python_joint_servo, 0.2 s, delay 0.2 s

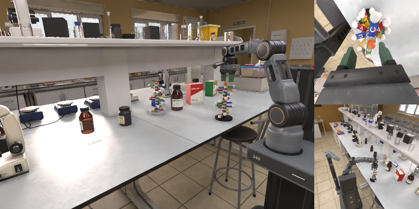R joints 108 18 77 1 85 -101, -83 -449 1190, 2 0 -100, -12 -99 0, 60. Torso joints 521. Base. Camera 957 375 1369, -48 -84 -26, -86 51 -5
arm.servo_j([1.887, 0.321, 1.335, 0.018, 1.491, -1.766])
arm.gripper.move(0.060)
torso.move(0.521)
base.move(0.000, 0.000, 0.000)

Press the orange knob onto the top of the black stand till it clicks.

arm.servo_j([1.976, 0.008, 1.660, 0.001, 1.475, -1.728])
